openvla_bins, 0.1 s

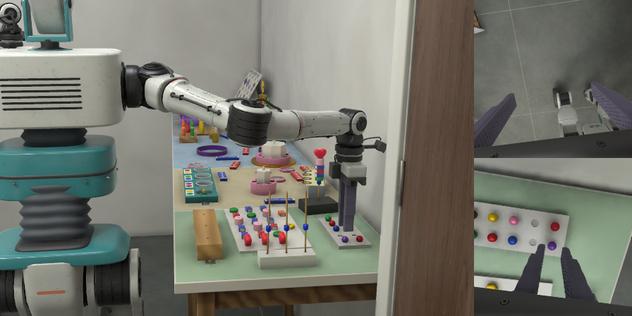R 272 165 1387, 0 97 24, 12 24 -96, 28. L -655 -163 1653, 0 97 24, 99 -3 13, 128. Base. Camera 556, 0 -97 -24

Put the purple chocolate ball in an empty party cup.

128 133 130 128 128 128 55 128 128 128 128 128 128 255 128 128 128
